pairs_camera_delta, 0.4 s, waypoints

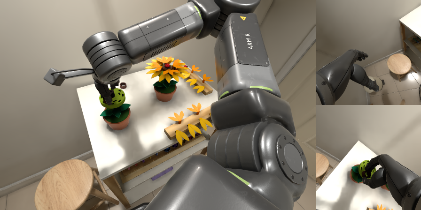R -165 -25 480, -4 67 74, -48 -67 57, 23, tips 16 27 124, 24 65 125, 6 65 125, -10 41 62, -21 39 57. L -478 164 188, -4 66 75, 60 61 -51, 96, tips 15 12 123, 21 -106 124, 4 -106 125, -13 -107 122, -28 -104 102. Base. Head -47 46. Camera 1364, 4 -67 -74

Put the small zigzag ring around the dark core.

R: position x=-2 y=-38 z=+27 rotation rx=+0.2 ry=+0.0 rz=+0.0 grip=-3 thumb thumb_x=+0 thumb_y=+2 thumb_z=+0 index index_x=+0 index_y=-1 index_z=+0 middle middle_x=+0 middle_y=-1 middle_z=+0 ring ring_x=+0 ring_y=+0 ring_z=+0 little little_x=+0 little_y=+0 little_z=+0 | L: position x=+0 y=+0 z=+0 | base forward=+0 left=+0 turn_left=+0.0 | head pan=+0.1 tilt=+0.0
